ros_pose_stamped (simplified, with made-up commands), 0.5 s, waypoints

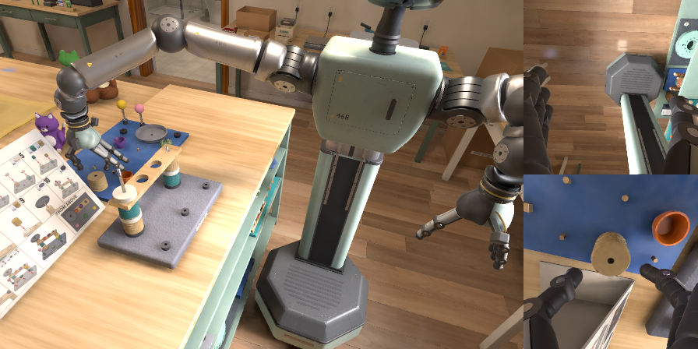R 369 -776 945, 1 0 -100, -37 93 0, 62, tips 0 -40 145, 23 101 131, 0 39 147, -23 102 129. L 415 250 1092, 0 0 -100, 0 -100 0, 126, tips 0 76 145, 23 -74 147, 0 -74 147, -23 -74 147. Base. Camera 980 -34 1611, -75 -22 -63, -33 94 7
right_pose: {position: {x: 0.3691, y: -0.7761, z: 0.9451}, orientation: {x: -0.188, y: 0.982, z: 0.001, w: 0.003}}
right_gripper: {position: 0.0622}
right_thumb: {thumb_x: 0.0000, thumb_y: -0.0405, thumb_z: 0.1450}
right_index: {index_x: 0.0230, index_y: 0.1008, index_z: 0.1309}
right_middle: {middle_x: 0.0000, middle_y: 0.0394, middle_z: 0.1466}
right_ring: {ring_x: -0.0230, ring_y: 0.1024, ring_z: 0.1292}
left_pose: {position: {x: 0.4151, y: 0.2504, z: 1.0924}, orientation: {x: -1.000, y: 0.000, z: 0.001, w: 0.000}}
left_gripper: {position: 0.1261}
left_thumb: {thumb_x: 0.0000, thumb_y: 0.0757, thumb_z: 0.1449}
left_index: {index_x: 0.0230, index_y: -0.0740, index_z: 0.1466}
left_middle: {middle_x: 0.0000, middle_y: -0.0740, middle_z: 0.1466}
left_ring: {ring_x: -0.0230, ring_y: -0.0740, ring_z: 0.1466}
base: {forward: 0.0000, left: 0.0000, turn_left: 0.000}

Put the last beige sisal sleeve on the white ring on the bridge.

right_pose: {position: {x: 0.3697, y: -0.7753, z: 0.9048}, orientation: {x: -0.184, y: 0.983, z: 0.001, w: 0.003}}
right_gripper: {position: 0.0618}
right_thumb: {thumb_x: 0.0000, thumb_y: -0.0407, thumb_z: 0.1450}
right_index: {index_x: 0.0230, index_y: 0.1032, index_z: 0.1285}
right_middle: {middle_x: 0.0000, middle_y: 0.0398, middle_z: 0.1465}
right_ring: {ring_x: -0.0230, ring_y: 0.1025, ring_z: 0.1291}
left_pose: {position: {x: 0.4151, y: 0.2504, z: 1.0925}, orientation: {x: -1.000, y: 0.000, z: 0.001, w: 0.000}}
base: {forward: -0.0002, left: 0.0000, turn_left: 0.000}
